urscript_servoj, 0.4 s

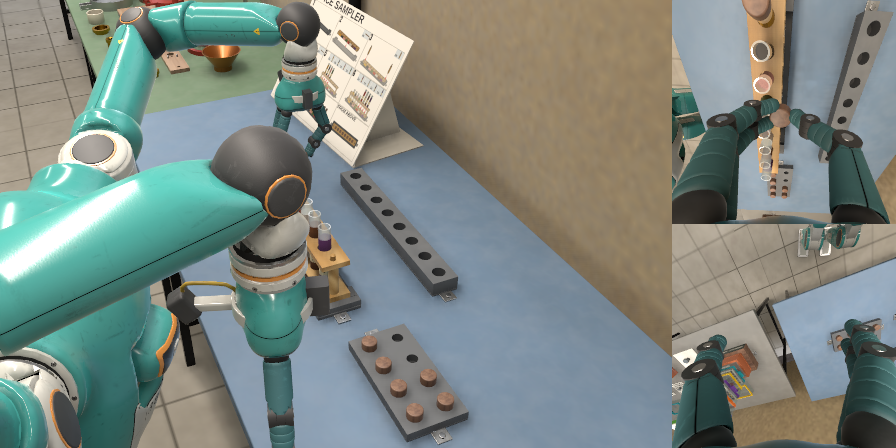R joints 38 147 11 107 -30 95 119, 328 -293 344, 0 0 -100, 0 100 0, 126, tips 0 -75 146, 12 74 147, -12 74 147. L joints 110 110 -72 112 -68 98 46, 391 418 186, -2 -1 -100, 96 29 -2, 12, tips 0 14 144, 12 -13 146, -12 -18 147. Torso joints 411. Base. Camera 336 -743 856, 8 81 -58, 99 -11 -1
servoj([0.6614, 2.5582, 0.1859, 1.8619, -0.5199, 1.6544, 2.0730]) # right
rq_move(0) # right
set_thumb([0.000, -0.075, 0.146]) # right
set_index([0.012, 0.074, 0.147]) # right
set_middle([-0.012, 0.074, 0.147]) # right
servoj([1.9226, 1.9282, -1.2589, 1.9601, -1.1914, 1.7052, 0.8089]) # left
rq_move(231) # left
set_thumb([0.000, 0.014, 0.144]) # left
set_index([0.012, -0.013, 0.146]) # left
set_middle([-0.012, -0.018, 0.147]) # left
set_torso([0.411])
set_base([0.000, 0.000, 0.0000])

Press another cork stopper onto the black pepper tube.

servoj([0.6652, 2.5594, 0.1864, 1.8588, -0.5196, 1.6585, 2.0727]) # right
servoj([1.9639, 2.1039, -1.3302, 1.9773, -1.1881, 1.7251, 0.6484]) # left
rq_move(255) # left
set_thumb([0.000, -0.016, 0.125]) # left
set_index([0.012, 0.012, 0.133]) # left
set_middle([-0.012, 0.011, 0.132]) # left
set_torso([0.410])
set_base([0.000, 0.000, 0.0001])
